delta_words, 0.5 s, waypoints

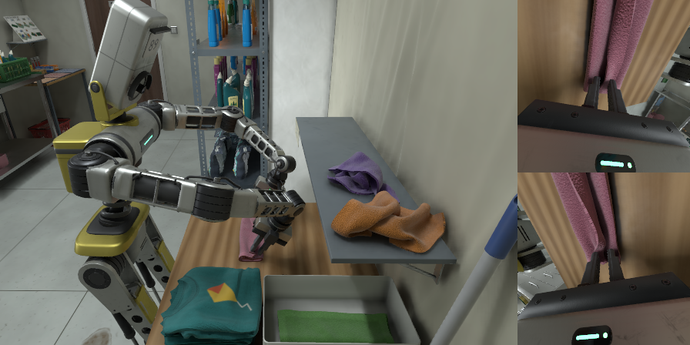R -11 696 856, -48 87 11, 88 48 -2, 16. L -13 696 1080, -49 87 -6, -87 -49 2, 16. Base. Camera 1559, 0 45 89, 100 1 0

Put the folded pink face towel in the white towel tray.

R right 32 up 6 near 1 tipnear 1 tipright 14 L right 34 up 3 near 3 tipaway 2 cw 1 tipright 15 B500500500
